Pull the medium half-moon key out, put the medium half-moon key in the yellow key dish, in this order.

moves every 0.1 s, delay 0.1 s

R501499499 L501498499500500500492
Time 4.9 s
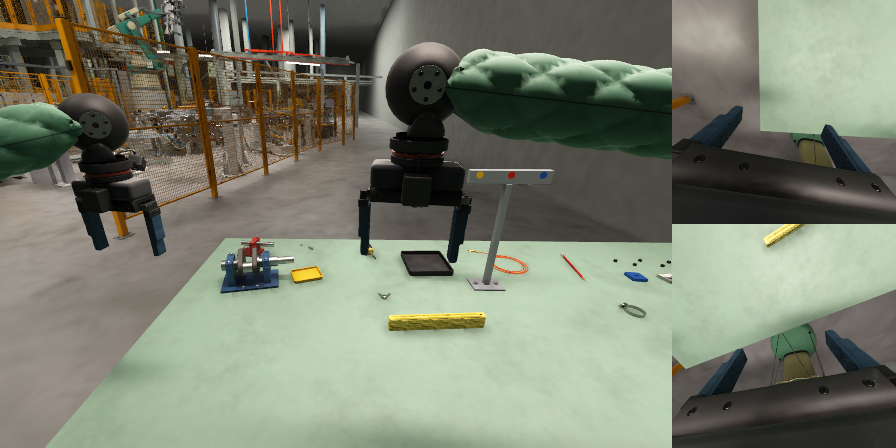C522 R527550343500600500598500482110e648512311 L409562370500600500598500482110e319534286

L505500505500504500500
L512503514500511500484
L520506526500515500500
L528510536500516500493e524471536
L532512542501517500500e530468541
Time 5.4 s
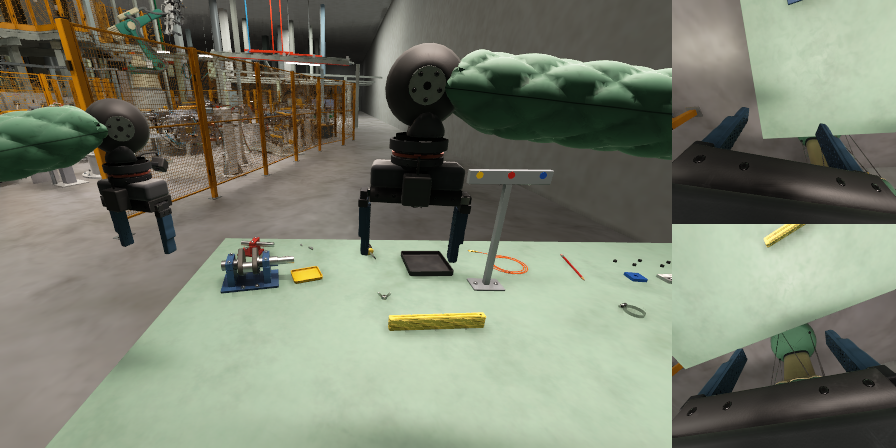C522 R527550344500600500598500482110e648513311 L416565381500600499593500464087e326526295

L532512543501517500492
L532512543501517500500
L532512542501516500492e536482544
L532513542501516499500e537486543
L533514543501517499492e539490544
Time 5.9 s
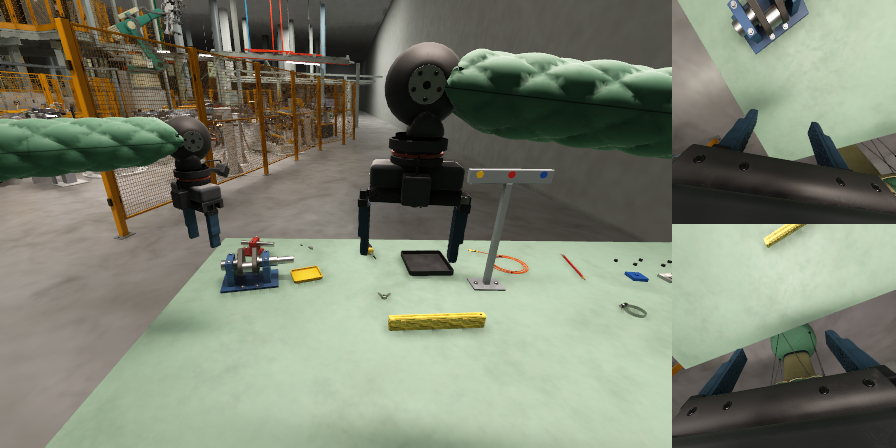C522 R527550343500600500598500482110e647512311 L432572404500600499578500437071e342515315

L532515543501517500500e540495544
L532515543501517500492e541498543
L531516542501516500500e541502541
L531518542501516500492e543506541
L530520540501516499500e543509539
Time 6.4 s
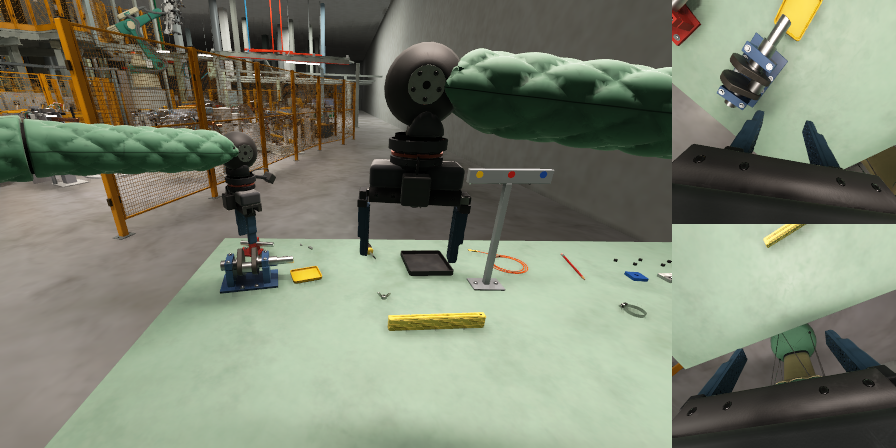C522 R527550343500600500598500482110e647512310 L448582427499600499556500417047e361514335

L530522539501517499493
L526523534501517500500
L520524527501516500492
L513520517501516500500e523516520
L507515508501517500492e515512513
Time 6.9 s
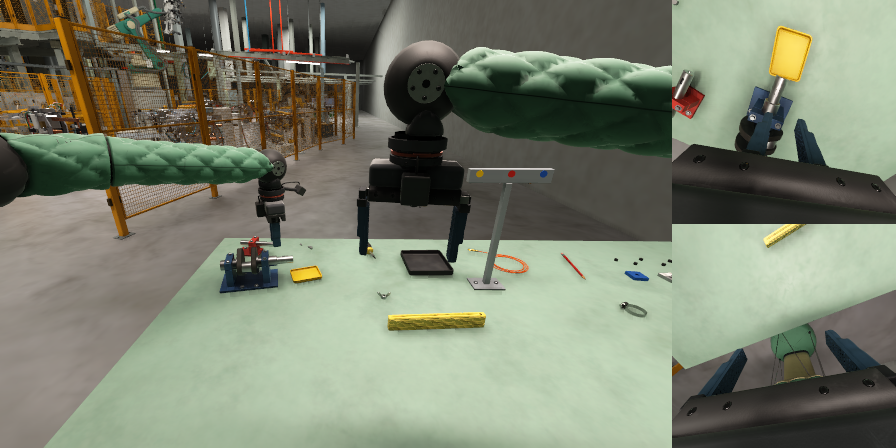C522 R526550343500600500598500482110e646512310 L460595443500600499528499404032e376520348

R500498497 L503508502501513500500
L501503500
L501500500
hold
L501499499
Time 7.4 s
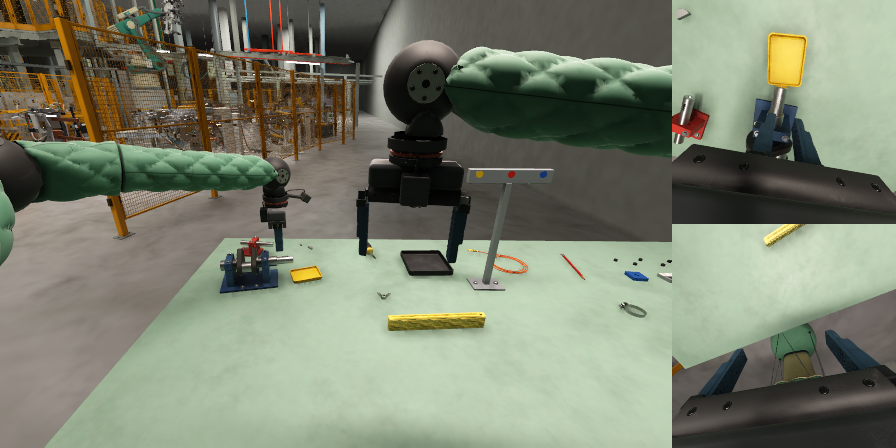C522 R526550343500600500598500482110e647512310 L461598444500600500517500401024e378522350

R501499499
hold
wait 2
L501496497
hold
hold
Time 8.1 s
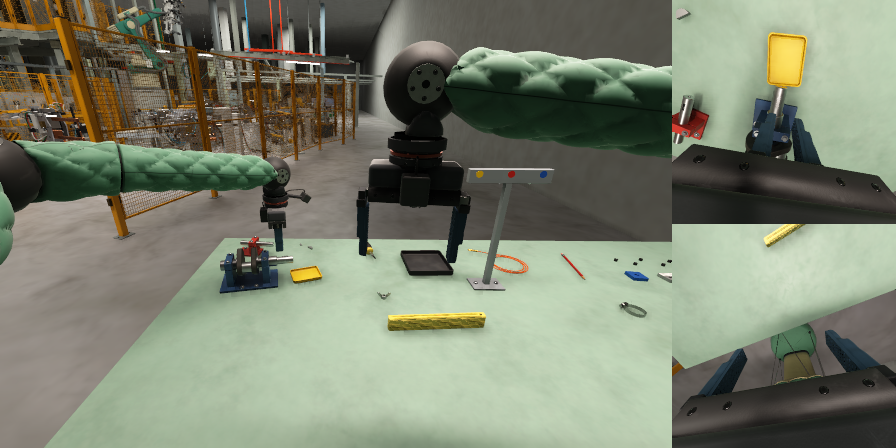C522 R526550343500600500598500482110e647512310 L461597444500600500517500402024e377521349

hold
L506507505500499500487
L510516511
L509518509500499500500
L504512503
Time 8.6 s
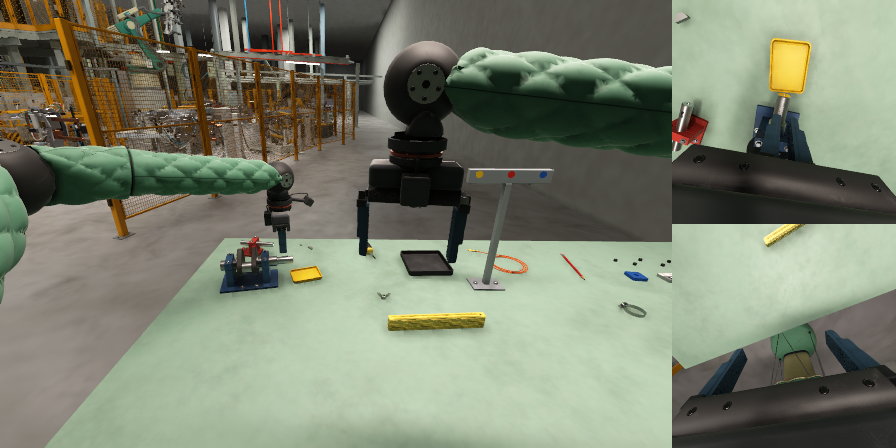C522 R526550343500600500598500482110e646512310 L463603447500600500518500402011e381525353

L500507498e508506506
L500503497
L500503498
L501504499
hold
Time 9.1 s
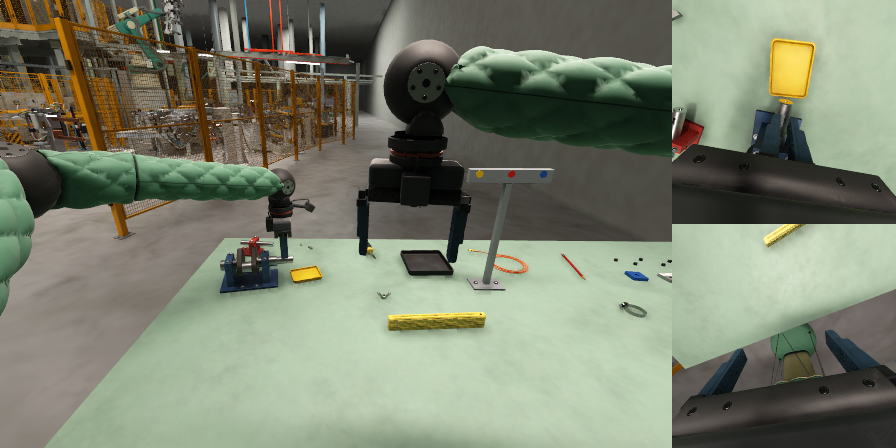C522 R526550343500600500598500482110e647512310 L463607447500600500519500402011e381525353

hold
L501499499500500500489
hold
hold
hold
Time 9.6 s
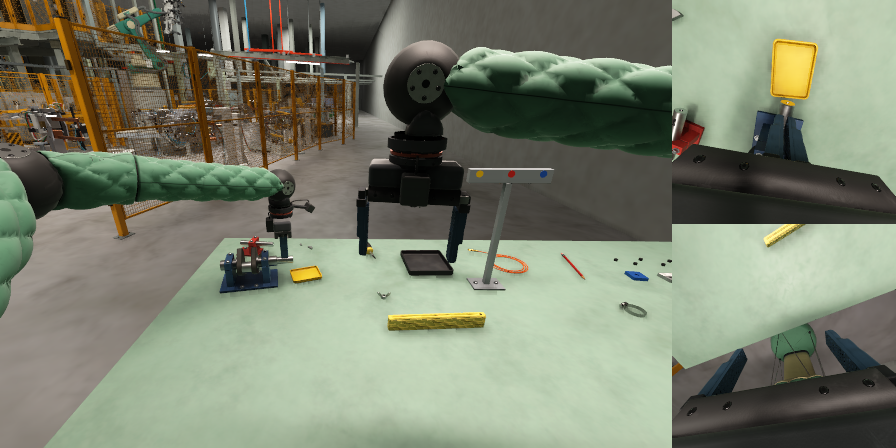C522 R526550343500600500598500482110e647512310 L463607447500600500519500402004e381525353

hold
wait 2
L501499498501500492500
L501498499503500485500
L500497499503500481500
L500497499503500482500e480521493
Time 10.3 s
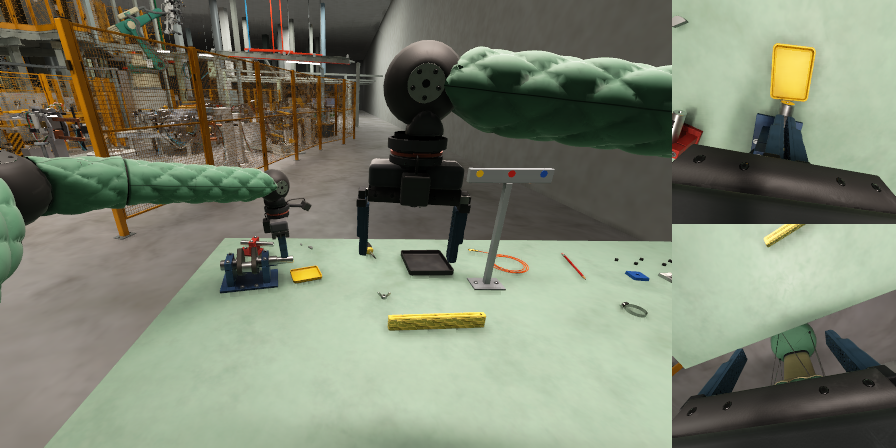C522 R526550342500600500598500482110e647512310 L463606448514599503519500402003e373531350

L501495499502500488500
L501492499
L502487499
R502499498 L501482499
L500485498
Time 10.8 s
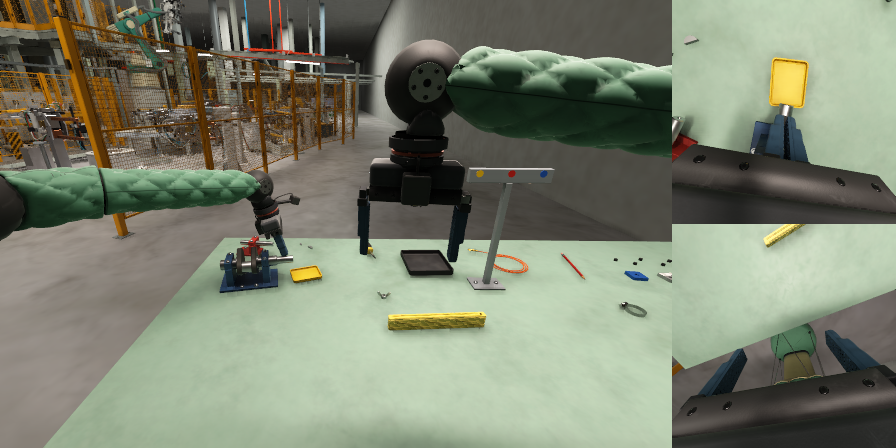C522 R527550343500600500598500482110e647512310 L464603448527596505519500402003e368532347

R500498498 L500487498
hold
L501496499
hold
R501499499
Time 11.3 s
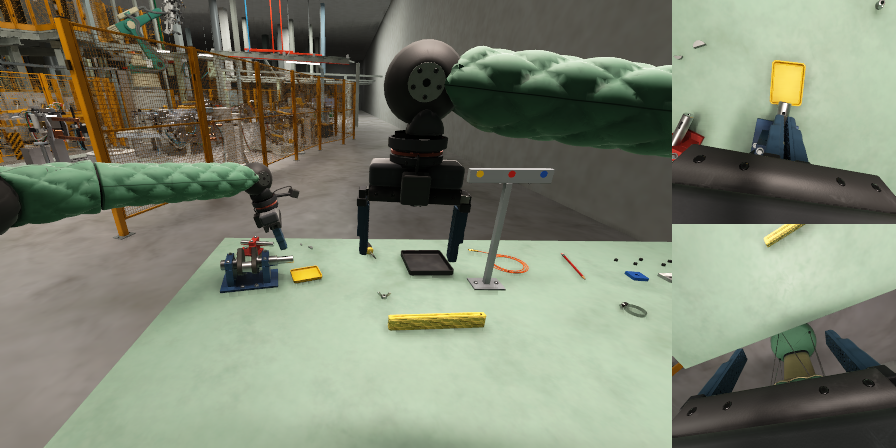C522 R527549343500600500598500482110e647512310 L463599448527596505519500402003e368531347

hold
hold
L509498500500500504500
L520500502499500508500e533492519
L532505504498500510500e545493525
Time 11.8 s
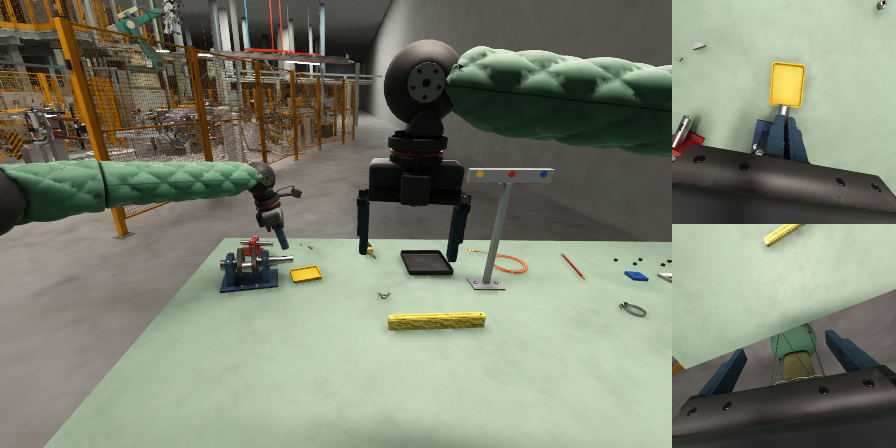C522 R527550343500600500598500482110e647512310 L467600448523597504519500402003e374529349

L537513504498500510500e550498527
L527527502499500510500e543505523
L514536500499500509500e535512520
L503537499499500509500e529515517
L499531498499500509500e525514514
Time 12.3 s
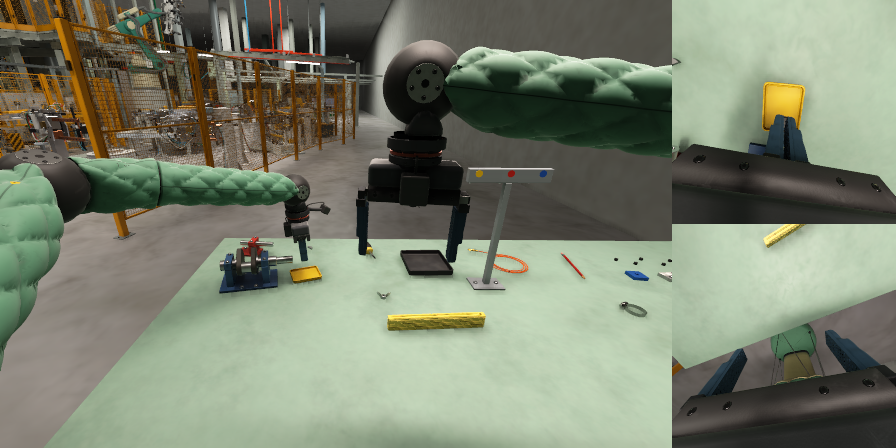C522 R526550343500600500598500482110e646512310 L478614450505600501519500402003e390529358

L500522498e519512511
L501514499
L500507499
L500505498
hold
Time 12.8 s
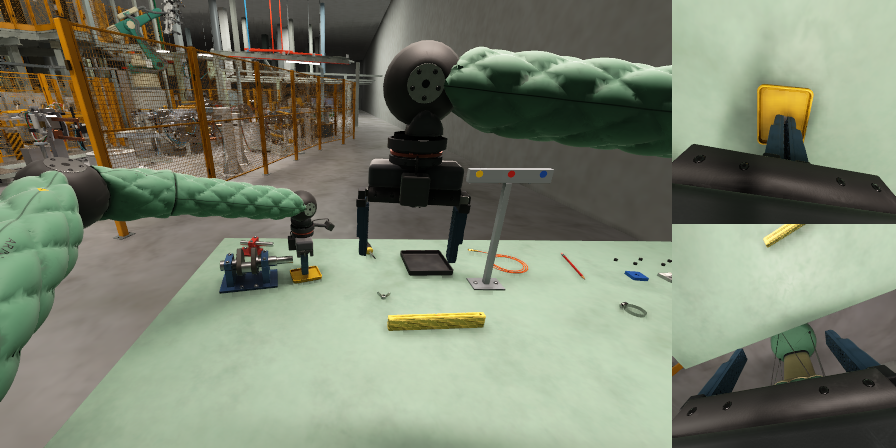C522 R526550342500600500598500482110e646512310 L478623450501600500519500402003e393532360

hold
L501498499
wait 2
L500498499
L500498499500500501510
L500498499500500501509
L501498499500500500500
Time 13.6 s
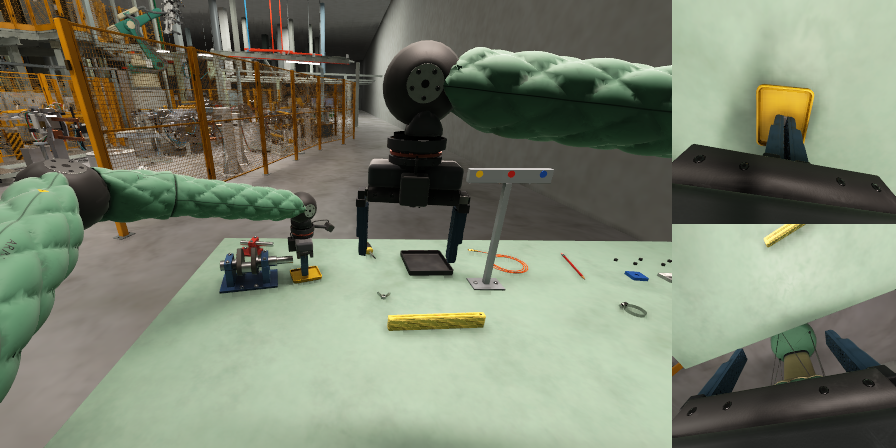C522 R526550343500600500598500482110e646512310 L478623450500600500519500402013e393532360

hold
L500494499
L500486499
L501473499
L501461498e508489501
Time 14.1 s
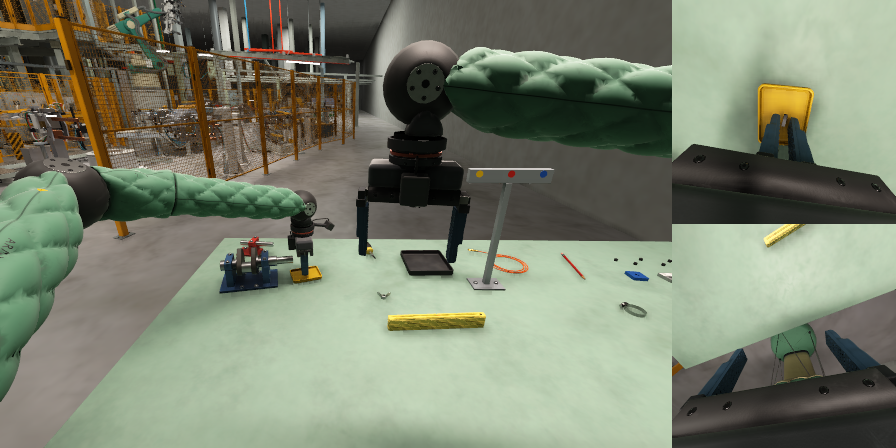C522 R526550343500600500598500482110e646512310 L477621450500600500519500402012e393532360

L501451498e508483499
L501445498e508482498
L500451499500500500537e508486499
L500462499e509491501
L501475499
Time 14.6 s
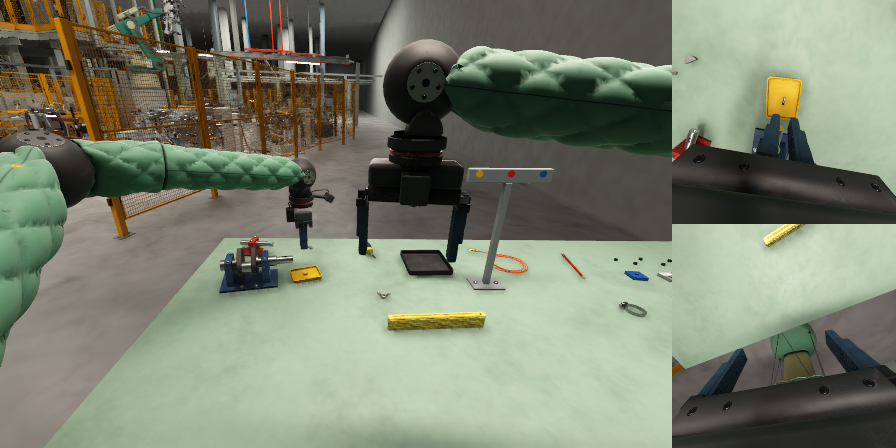C522 R526550343500600500598500482110e646512310 L477596450500600500519500402012e392520356

L501488500
hold
hold
hold
hold
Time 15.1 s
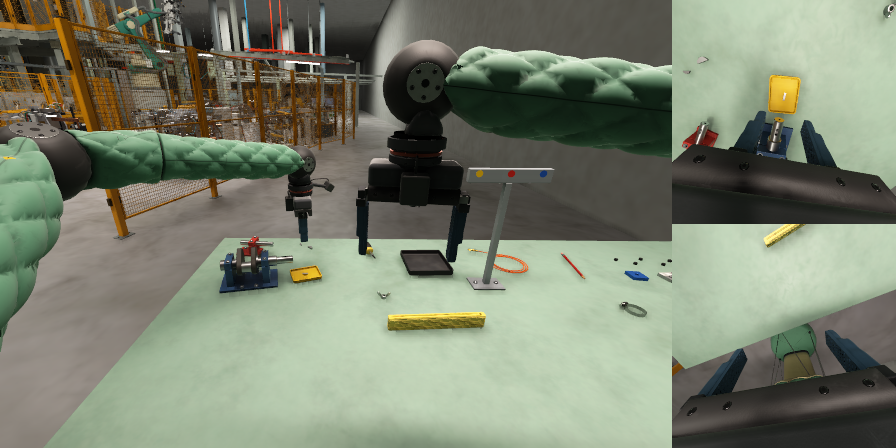C522 R526550343500600500598500482110e646512310 L478592450500600500519500402049e392519356

hold
hold
hold
hold
hold
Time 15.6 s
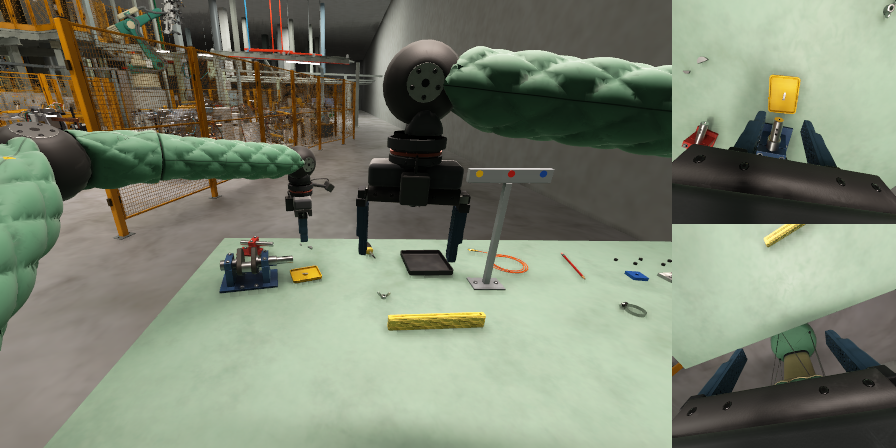C522 R526550343500600500598500482110e646512310 L478592450500600500519500402049e392519356

hold
hold
hold
hold
hold
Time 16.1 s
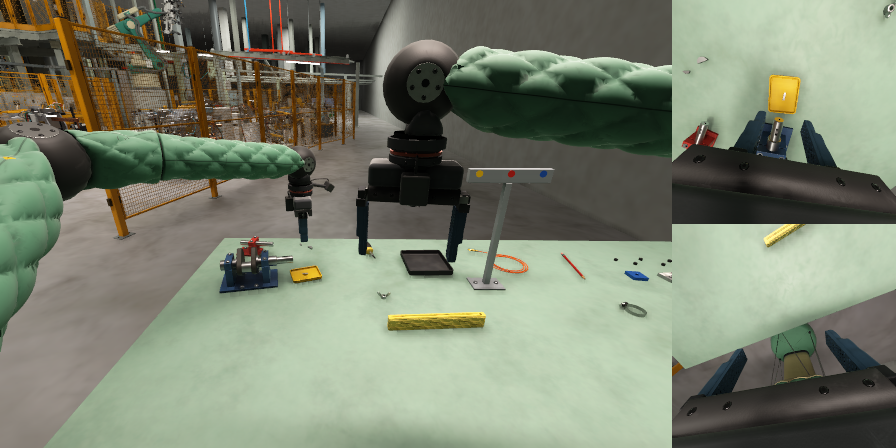C522 R526550343500600500598500482110e646512310 L478592450500600500519500402049e392519356

done
